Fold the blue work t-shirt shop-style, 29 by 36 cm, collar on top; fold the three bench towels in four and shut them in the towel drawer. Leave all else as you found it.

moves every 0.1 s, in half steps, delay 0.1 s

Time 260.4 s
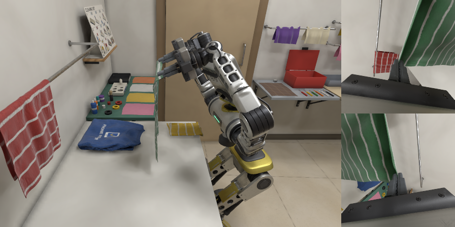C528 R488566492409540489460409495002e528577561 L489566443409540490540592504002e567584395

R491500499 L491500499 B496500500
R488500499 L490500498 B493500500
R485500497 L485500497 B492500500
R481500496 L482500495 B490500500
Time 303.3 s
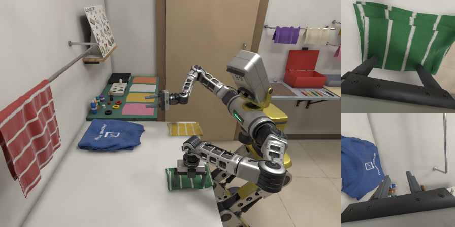C528 R467634528402505480496400499044e545614605 L524685423500600502600500503106e582627381

L515506464
L513506465
L514506463
L514506463
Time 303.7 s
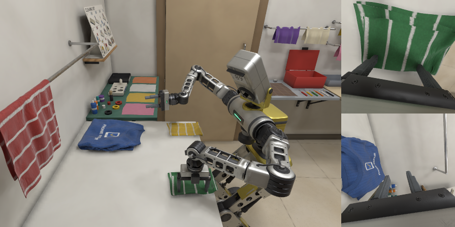C528 R467634528402505480496400499044e545614605 L527685416500600502600500502106e588629378

L515506464
L513506468
L511506474
L507506483
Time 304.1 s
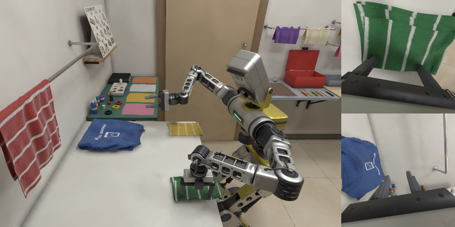C528 R467634528402505480496400499044e545614605 L530685409500600502600500502106e594630376

hold
hold
hold
L500496500
L500488500499500502500
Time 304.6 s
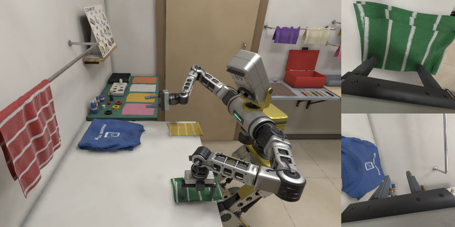C528 R467634528402505480496400499044e545614605 L530685407500600502600500502106e595631375

L499476502497500505500
L499466502497498508497
L499458502499498509497
L497456500498500513494
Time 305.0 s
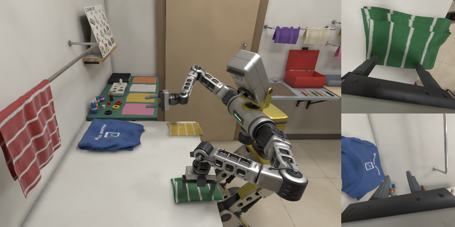C528 R467634528402505480495400498044e545614605 L530679408496600500600504503103e596630375

L490456498497500522500
L479454495498498530493
L469452493499498533500
L461450490499498536494
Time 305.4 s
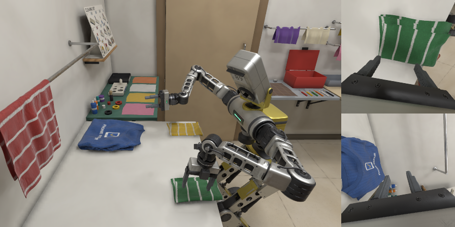C528 R467634528402505480496400498044e545614605 L527669407478598498597522504092e601629374

L456448489499498536500
L454446489497498535494
L452444488497498535500
L452442488499498536492
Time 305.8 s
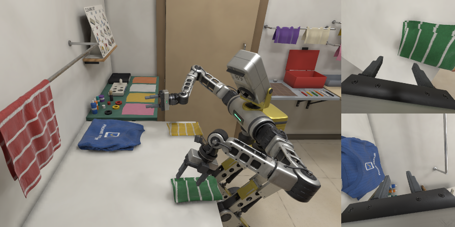C528 R467634528402505480495400498044e545614605 L517658405453588496588547505080e604629373

L454440489499498536500e510492500
L455438491496498537492
L455434491496498537500
L453434491497498535493
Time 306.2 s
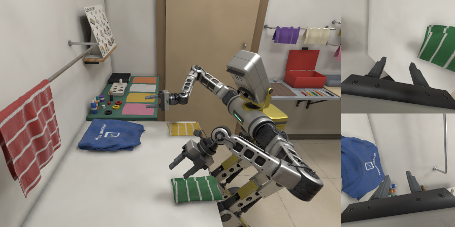C528 R467634528402505480495400498044e545614605 L507644402431572494572569505064e606628373

L450432492497500535500
L448430490496500537492
L449426489496498537500
L451426490497498535492
